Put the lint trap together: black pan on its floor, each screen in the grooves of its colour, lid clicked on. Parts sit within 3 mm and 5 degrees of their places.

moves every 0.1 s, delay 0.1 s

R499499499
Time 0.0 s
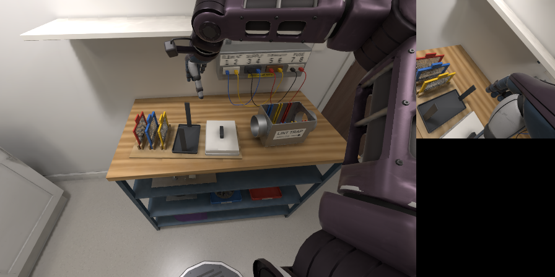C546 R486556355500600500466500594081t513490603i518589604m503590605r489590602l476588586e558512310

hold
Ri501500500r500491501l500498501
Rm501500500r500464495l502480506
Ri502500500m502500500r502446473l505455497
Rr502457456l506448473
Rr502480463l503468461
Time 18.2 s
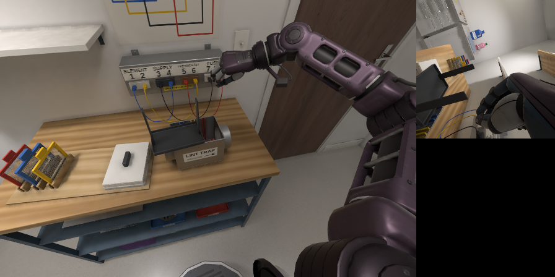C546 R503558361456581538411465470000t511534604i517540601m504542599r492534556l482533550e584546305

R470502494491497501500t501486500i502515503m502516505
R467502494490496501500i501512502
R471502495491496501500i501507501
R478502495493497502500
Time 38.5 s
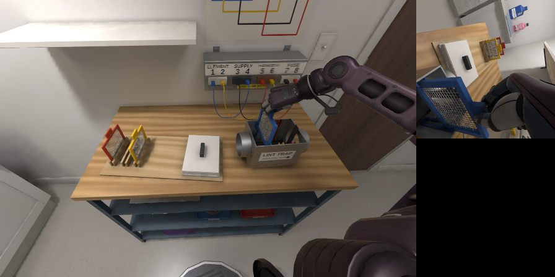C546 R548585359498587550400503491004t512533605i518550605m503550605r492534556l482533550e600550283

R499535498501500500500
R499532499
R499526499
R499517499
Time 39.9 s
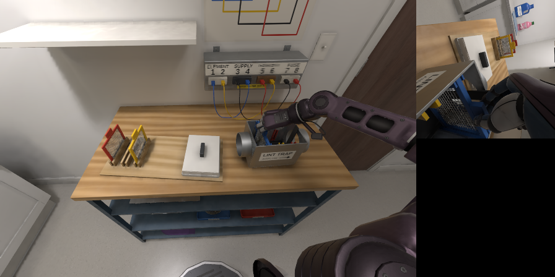C546 R548601358498586551400503491011t512530605i517554605m503553605r492534556l482533550e600552282

R480471500t500491499i502505500m502505500
R463478500500501500500i502500500
R450488500500502501500i501498500m501498500
R444495500500502501500
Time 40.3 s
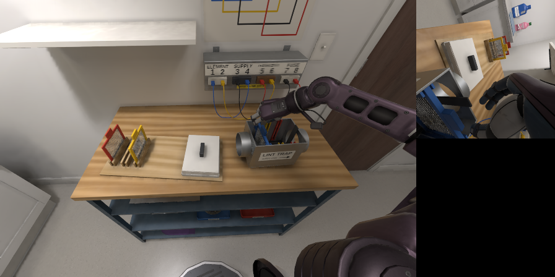C546 R541591359498586551400503492029t512519604i519561605m505561605r492534556l482533550e599551285

R442499499500502500500
R442500499500502500500e475491532
R443500498500502501500e473492532
R443499498500502501500e469492532
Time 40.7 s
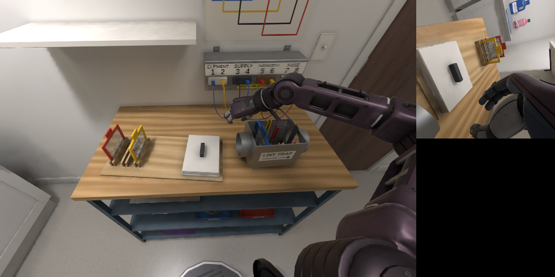C546 R518590359499586551400502495029t512519604i519560605m505560605r492534556l482533550e591548297

R443500498500502501500
R443499499500502501500
R443500499500503501500
R443501499
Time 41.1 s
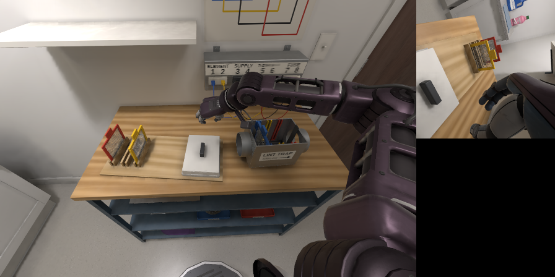C546 R491590359500586550400501498029t512519604i519560605m505560605r492534556l482533550e572545314

R442503498500502501500
R443503498500502501500
R444504498500502501500e450499517
R444504499500502500500
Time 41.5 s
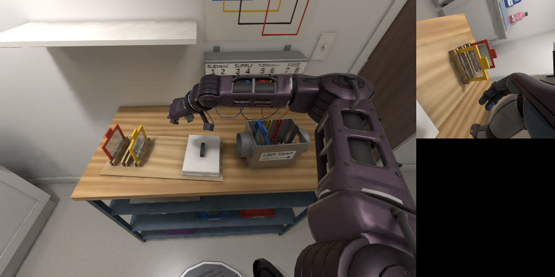C546 R468591359501587550400501501029t512519604i519560605m505560605r492534556l482533550e551545323

R444505499501503500500
R443506499
R444506499500502501500
R446505499500502501500
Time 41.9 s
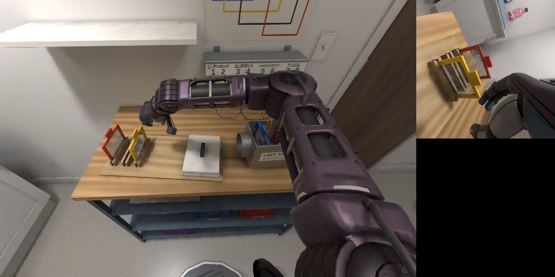C546 R447594359503587550400501504029t512519604i519560605m505560605r492534556l482533550e534546326

R454505499
R465504499501502500500
R480502499
hold
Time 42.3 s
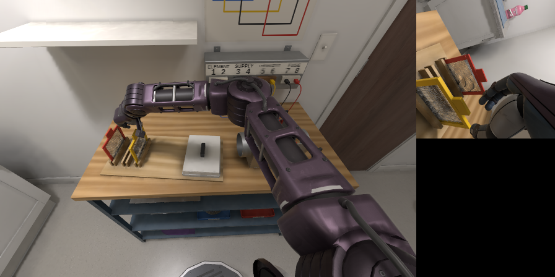C546 R427596359504587550400500507029t512519604i519560605m505560605r492534556l482533550e513549324

hold
hold
hold
hold
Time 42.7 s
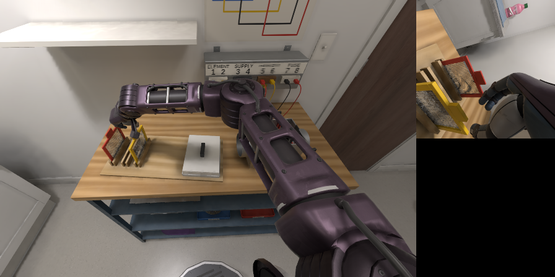C546 R427596359504587550400500507029t512519604i519560605m505560605r492534556l482533550e513550324

R499508500t500504500i501495500m500495500e499502500
R499516500e498506500
R499522500t500504500i500496500
R499522499
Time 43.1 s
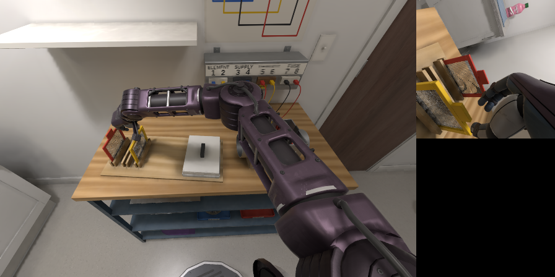C546 R426601359504587550400500508021t512522604i520556606m505555605r492534556l482533550e512552324

R500517499t501508499i499495499m500496499r500500498l501500499
R500512498t500501500i500498500m500499500r500500499l501500500
R500506498i500501500m500501500r500499500
Rr500500501
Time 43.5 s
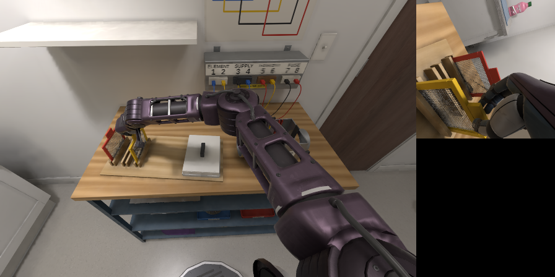C546 R427607359504587550400500507014t513526604i520553605m505553605r492534555l482533550e512556323

hold
hold
Rt501505500i498497500m498496500
Rt501507500i499495499m498494498
Rt501508500i499495499m499494498
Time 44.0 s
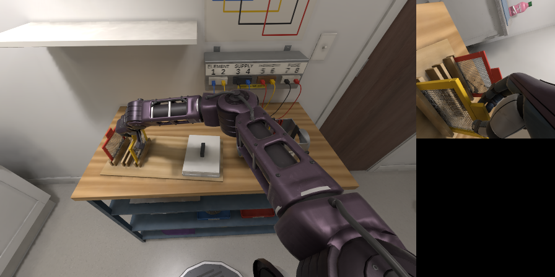C546 R427607359504587550400500507015t513526604i519554605m504553605r492534556l483533550e512556323

Rt501509499i500495499m500494498
Rt501508498i499495499m500495498
Rt501511497i499495499m500495498
R499500499t501513496i499495499m500494498
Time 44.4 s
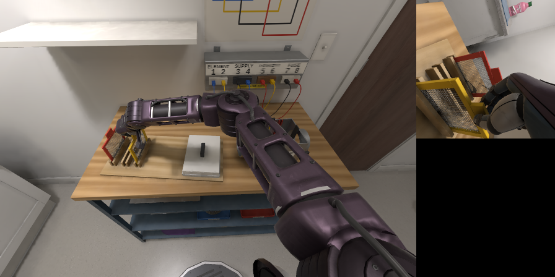C546 R427607359504587550400500507004t514532604i518548604m503548603r492534556l483533550e512556323

Rt500513496i500494498
Rt500515494
Rt501516494m501493497
Rt501517493
hold
R500498499
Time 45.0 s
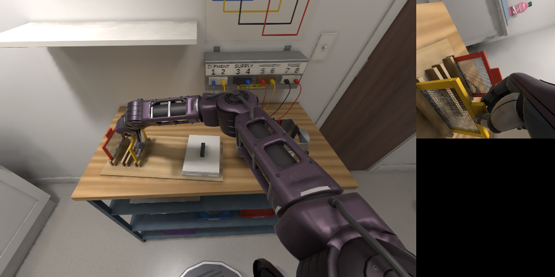C546 R426607359504586550400500507002t513534604i518548605m504548604r492534556l483533550e512556324

R500488499
R500477499
R502468498500499500500
R506465499500498500500
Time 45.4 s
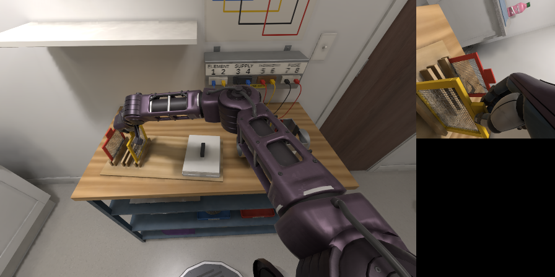C546 R427600359504586550400500507002t513534604i518549605m504548604r492534556l483533550e513551324

R520465500500494501500e524478505
R534469501500490500500
R543470502500487500500
R545472502499486500500
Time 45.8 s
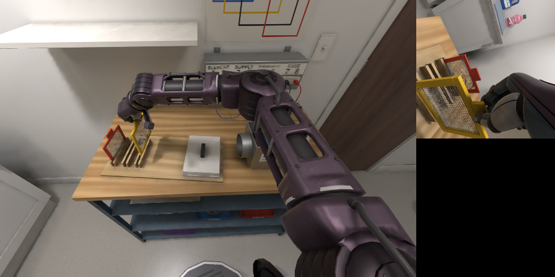C546 R439587360497586550400500494002t514534604i518549605m504548604r492534556l483533550e527544326

R546472502499486500500
R546472501500485500500
R545472501500485500500
R545474502499486500500
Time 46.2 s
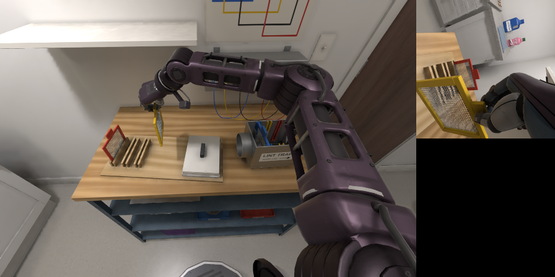C546 R457576361486586549403499474002t514534604i518549605m504548604r492534556l483533550e546542324

R547478503499485500500
R548483502500485500500
R541490502500487500500
R531495501500490500500
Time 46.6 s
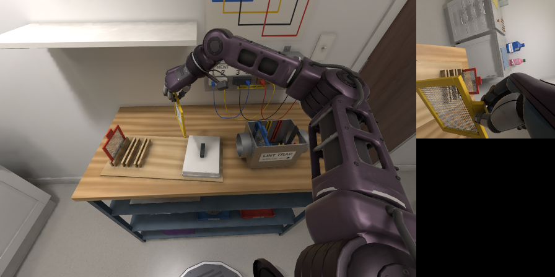C546 R475568362476586545411498455002t514534604i518549605m504548604r492534556l483533550e559544320

R517499500
hold
hold
hold
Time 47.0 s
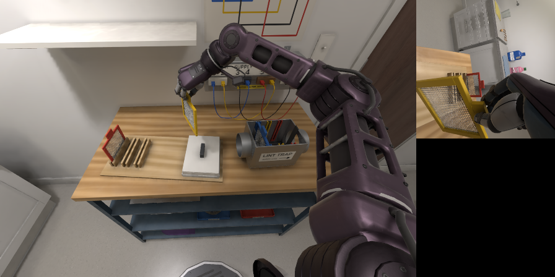C546 R480568362474586543413498451002t514534604i518549605m504548604r492534556l483533550e562545319

B500499499
B499494491
B497486475
R502499499500499500500 B494476458
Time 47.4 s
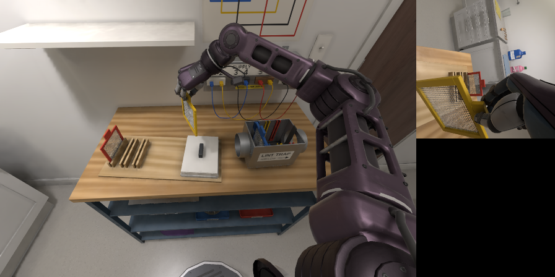C546 R480568362475587543413499451002t514534604i518549605m504548604r492534556l483533550e564545319

B492468444
B491462435
B491461432
B491462435
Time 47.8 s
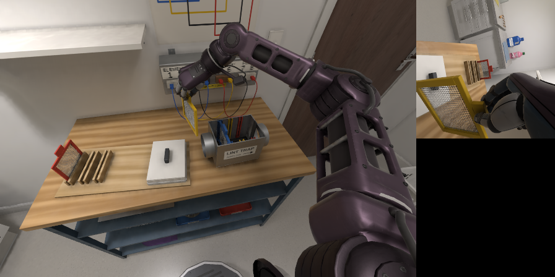C546 R480568362474586543413498450002t514534604i518549605m504548604r492534556l483533550e561545319

B492467444
B494475456
B496485472
hold
